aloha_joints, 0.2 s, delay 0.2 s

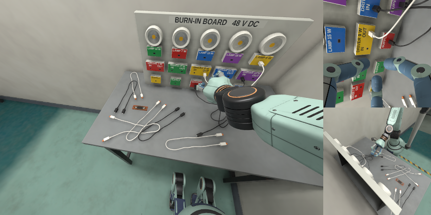R joints -18 -22 135 68 -15 136, 459 84 1010, 87 5 -50, -49 31 -82, 26, tips 0 -21 146, 18 10 146, -18 10 147. Torso joints 87. Base. Head 10 54. Camera 73 222 1324, 59 10 -80, 17 -99 0
[-0.313, -0.382, 2.356, 1.195, -0.264, 2.368, 0.18, 0.000, -0.021, 0.146, 0.018, 0.010, 0.146, -0.018, 0.010, 0.147, 0.087, 0.000, 0.000, 0.000, 0.172, 0.935]

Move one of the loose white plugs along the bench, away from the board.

[-0.648, -0.227, 2.333, 1.405, -0.568, 2.346, 0.18, 0.000, -0.021, 0.146, 0.017, 0.010, 0.146, -0.018, 0.010, 0.146, 0.087, 0.000, 0.000, 0.000, 0.172, 0.935]
